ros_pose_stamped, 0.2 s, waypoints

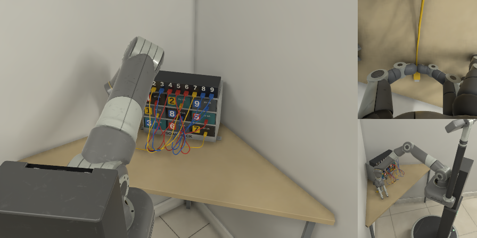R 678 151 3, 1 5 -100, -92 40 1, 0, tips 0 -13 157, 30 122 159, 0 8 159, -30 123 158. Base. Camera -419 -239 955, 80 10 -59, 12 -99 -1
pose: {position: {x: 0.6779, y: 0.1505, z: 0.0028}, orientation: {x: -0.546, y: 0.837, z: 0.018, w: 0.020}}
gripper: {position: 0.0000}
thumb: {thumb_x: 0.0000, thumb_y: -0.0130, thumb_z: 0.1570}
index: {index_x: 0.0303, index_y: 0.1224, index_z: 0.1587}
middle: {middle_x: 0.0000, middle_y: 0.0079, middle_z: 0.1591}
ring: {ring_x: -0.0303, ring_y: 0.1233, ring_z: 0.1581}
base: {forward: 0.0000, left: 0.0000, turn_left: 0.000}

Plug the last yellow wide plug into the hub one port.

pose: {position: {x: 0.6780, y: 0.1506, z: 0.0086}, orientation: {x: -0.546, y: 0.837, z: 0.018, w: 0.020}}
gripper: {position: 0.0003}
thumb: {thumb_x: 0.0000, thumb_y: -0.0106, thumb_z: 0.1558}
index: {index_x: 0.0303, index_y: 0.1144, index_z: 0.1647}
middle: {middle_x: 0.0000, middle_y: 0.0039, middle_z: 0.1571}
ring: {ring_x: -0.0303, ring_y: 0.1163, ring_z: 0.1641}
base: {forward: 0.0003, left: 0.0000, turn_left: 0.000}
